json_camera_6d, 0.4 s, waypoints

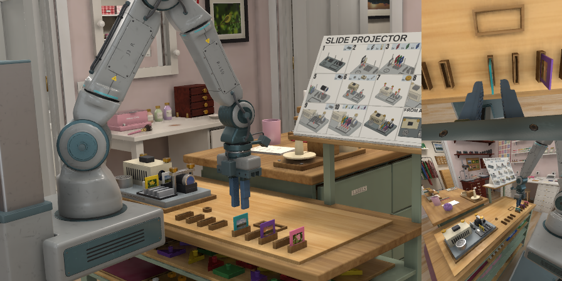R 73 155 1544, 5 98 17, 67 9 -73, 23. Base. Camera 505, -5 -98 -17
{"arm": {"position": [0.073, 0.155, 1.544], "rotation": [0.738, -0.150, 0.658, 0.673, 0.093, -0.734], "gripper": 0.023}, "base": [0.000, 0.000, 0.000]}

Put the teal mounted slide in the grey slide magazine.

{"arm": {"position": [0.074, 0.185, 1.549], "rotation": [0.732, -0.151, 0.664, 0.679, 0.090, -0.728], "gripper": 0.023}, "base": [0.000, 0.000, 0.000]}
